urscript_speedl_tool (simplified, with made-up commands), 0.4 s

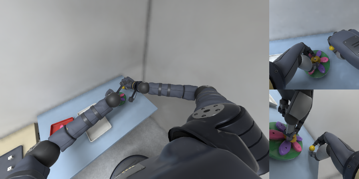R -83 551 506, -26 86 44, -78 -46 43, 9, tips 16 30 124, 15 64 125, 6 45 63, -10 43 56, -22 42 51. L -123 550 415, 28 88 37, 79 0 -61, 14, tips 15 -27 124, 15 -68 125, 7 -44 67, -10 -42 59, -21 -40 54. Base. Camera 586, 0 75 66, 100 0 0

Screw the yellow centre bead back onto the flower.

right: speedl(in_tool([-0.009, 0.032, -0.062, 0.02, 0.02, -0.17]), a=5)
right: rq_move(255)
right: set_thumb([0.000, 0.000, 0.000])
right: set_index([0.000, 0.000, 0.000])
right: set_middle([0.000, 0.000, 0.000])
right: set_ring([0.000, 0.000, 0.000])
right: set_little([0.000, 0.000, 0.000])
left: speedl(in_tool([0.024, -0.001, -0.052, 0.04, 0.00, 0.00]), a=5)
left: rq_move(202)
left: set_thumb([0.000, 0.005, 0.000])
left: set_index([0.001, -0.006, 0.000])
left: set_middle([0.000, 0.004, 0.006])
left: set_ring([0.000, 0.003, 0.009])
left: set_little([-0.001, 0.003, 0.007])
set_base([0.000, 0.000, 0.000])
